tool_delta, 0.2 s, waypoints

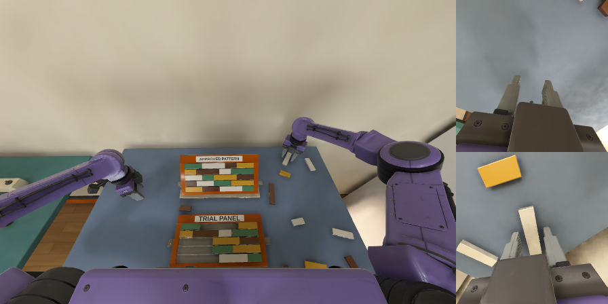R 317 644 479, 0 100 0, -85 0 53, 40. L -365 593 258, 0 100 0, 37 0 -93, 40. Base. Head 0 52. Camera 665, 0 78 62, 100 0 0

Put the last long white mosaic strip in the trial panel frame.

R500500502 L500500500 B500500500
